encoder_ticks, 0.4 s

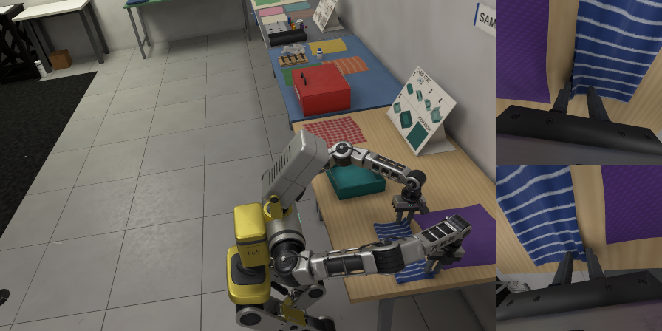R joints 110 19 -126 54 -50 92 -62, 533 -191 823, -26 1 -97, 97 -4 -26, 24. L joints 105 7 -110 57 -63 89 -46, 526 50 821, -12 1 -99, -99 3 12, 30. Torso joints 228. Base. Camera 12 -1025 2006, -4 80 -59, 99 -7 -15
3300,2261,609,2666,1482,3098,1338,24,3246,2132,795,2701,1334,3058,1523,30,228,0,0,2048

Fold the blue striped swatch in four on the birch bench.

3367,2354,620,2888,1351,2908,1459,36,3271,2169,782,2794,1266,2953,1576,36,227,0,0,2048
